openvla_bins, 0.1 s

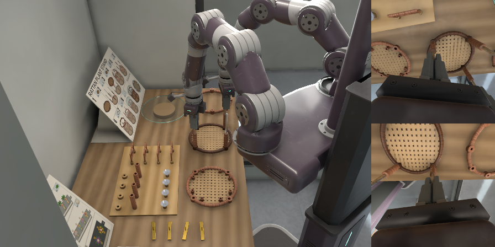R 175 -79 1459, 5 77 63, -12 -62 77, 7. L 36 5 1370, 5 77 63, 35 -61 71, 7. Base. Camera 1010, -5 -77 -63

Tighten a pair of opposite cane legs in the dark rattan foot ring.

128 128 128 129 150 146 0 128 128 128 129 149 146 0 128 128 128
